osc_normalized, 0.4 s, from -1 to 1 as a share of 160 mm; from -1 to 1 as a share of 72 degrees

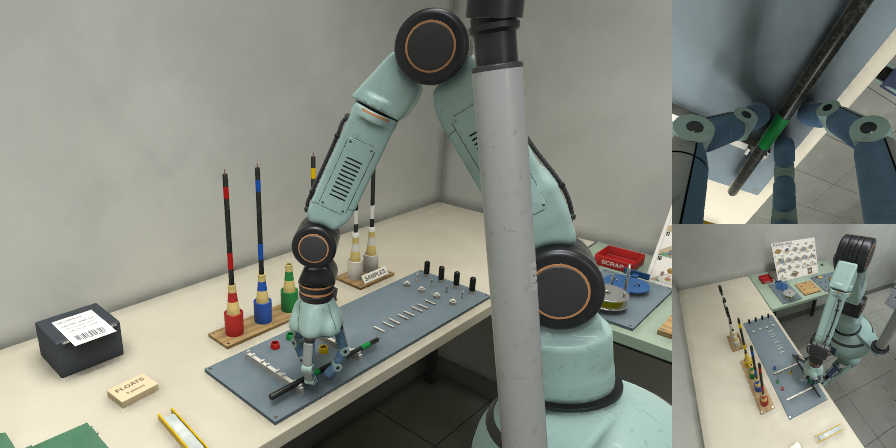R 290 175 22, 0 1 -100, -100 1 0, 26, tips 0 -21 147, 18 10 147, -17 10 147. Base. Camera -342 762 603, 67 -67 -33, -71 -71 1

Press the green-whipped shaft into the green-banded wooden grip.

[0.000, 0.000, 0.000, 0.000, 0.000, 0.000, 1.00, 0.000, 0.018, -0.003, -0.020, -0.012, 0.001, 0.024, -0.014, 0.001, 0.000, 0.000, 0.000]
